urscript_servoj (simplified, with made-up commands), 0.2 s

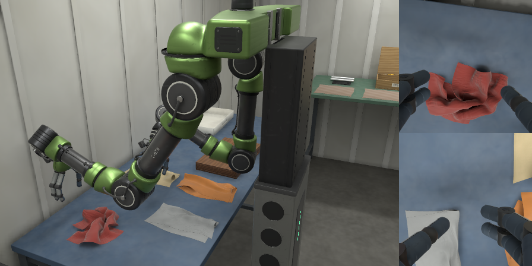R joints -10 -5 127 41 -107 119, 397 -99 985, 0 -1 -100, -3 -100 1, 37, tips 0 -28 145, 12 26 147, -12 26 146. L joints 1 26 88 42 -109 107, 610 162 1004, -1 1 -100, 2 -100 -1, 84, tips 0 51 146, 12 -50 147, -12 -50 147. Torso joints 698. Base. Camera -304 1018 1690, 39 -84 -38, -91 -42 -1
right: servoj([-0.1702, -0.0889, 2.2093, 0.7085, -1.8664, 2.0765])
right: rq_move(181)
right: set_thumb([0.000, -0.028, 0.145])
right: set_index([0.012, 0.026, 0.147])
right: set_middle([-0.012, 0.026, 0.146])
left: servoj([0.0196, 0.4596, 1.5408, 0.7368, -1.8970, 1.8597])
left: rq_move(85)
left: set_thumb([0.000, 0.051, 0.146])
left: set_index([0.012, -0.050, 0.147])
left: set_middle([-0.012, -0.050, 0.147])
set_torso([0.698])
set_base([0.000, 0.000, 0.0000])

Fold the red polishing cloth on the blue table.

right: servoj([-0.1698, -0.0892, 2.2096, 0.7081, -1.8663, 2.0757])
right: set_index([0.012, 0.027, 0.147])
left: servoj([0.0351, 0.4583, 1.5389, 0.7339, -1.8993, 1.8511])
left: rq_move(83)
left: set_thumb([0.000, 0.052, 0.145])
left: set_index([0.012, -0.051, 0.147])
set_base([0.000, 0.000, 0.0001])
